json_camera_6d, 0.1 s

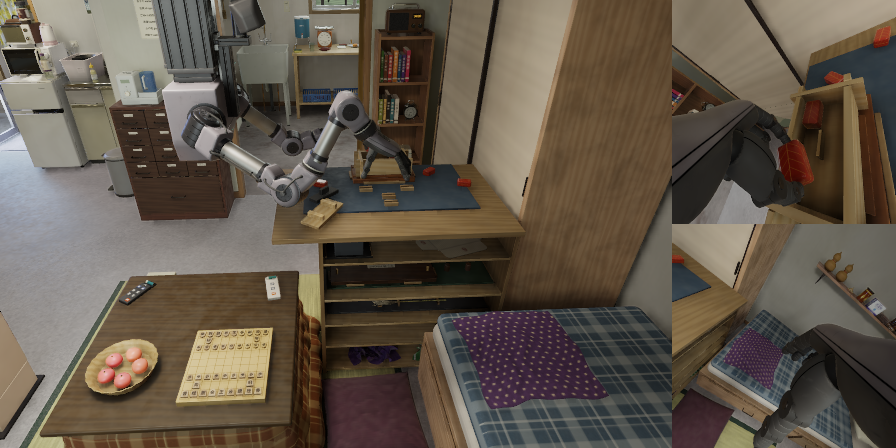R 140 -144 1229, 1 85 52, 100 -3 4, 96, tips 15 -12 123, 26 105 124, 5 106 125, -16 106 122, -40 102 103. L 172 -376 2042, 1 85 52, -77 34 -54, 34, tips 14 -12 124, 23 -76 125, 5 -44 66, -12 -41 59, -28 -39 53. Base. Camera 914, -1 -85 -52
{"right": {"position": [0.140, -0.144, 1.229], "rotation": [-0.048, -0.523, 0.851, 0.999, -0.033, 0.036], "gripper": 0.096, "thumb": [0.015, -0.012, 0.123], "index": [0.026, 0.105, 0.124], "middle": [0.005, 0.106, 0.125], "ring": [-0.016, 0.106, 0.122], "little": [-0.040, 0.102, 0.103]}, "left": {"position": [0.172, -0.376, 2.042], "rotation": [0.640, 0.400, -0.656, -0.768, 0.340, -0.543], "gripper": 0.034, "thumb": [0.014, -0.012, 0.124], "index": [0.023, -0.076, 0.125], "middle": [0.005, -0.044, 0.066], "ring": [-0.012, -0.041, 0.059], "little": [-0.028, -0.039, 0.053]}, "base": [0.000, 0.000, 0.000]}

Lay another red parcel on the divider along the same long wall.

{"right": {"position": [0.140, -0.144, 1.229], "rotation": [-0.048, -0.523, 0.851, 0.999, -0.033, 0.036], "gripper": 0.096, "thumb": [0.015, -0.012, 0.123], "index": [0.026, 0.105, 0.124], "middle": [0.005, 0.106, 0.125], "ring": [-0.016, 0.106, 0.122], "little": [-0.040, 0.102, 0.103]}, "left": {"position": [0.175, -0.378, 2.047], "rotation": [0.513, 0.448, -0.732, -0.858, 0.274, -0.434], "gripper": 0.019, "thumb": [0.015, -0.016, 0.124], "index": [0.022, -0.071, 0.125], "middle": [0.005, -0.044, 0.066], "ring": [-0.011, -0.041, 0.059], "little": [-0.027, -0.039, 0.053]}, "base": [0.000, 0.000, 0.000]}
